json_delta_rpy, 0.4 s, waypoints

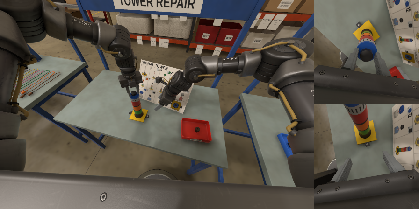R 521 15 189, 11 49 -87, 98 -21 0, 80. L 553 159 234, 0 0 -100, 46 -89 0, 41. Base. Camera 126 3 666, 62 3 -78, 5 -100 0

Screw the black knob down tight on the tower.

{"right": {"position": {"x": 0.2, "y": 0.3, "z": 0.2}}, "left": {"position": {"x": 0.2, "y": 0.0, "z": -0.2}, "rotation": {"roll": 0.0, "pitch": 0.0, "yaw": 29.5}}, "base": {"forward": -0.1, "left": 0.0, "turn_left": 0.0}}
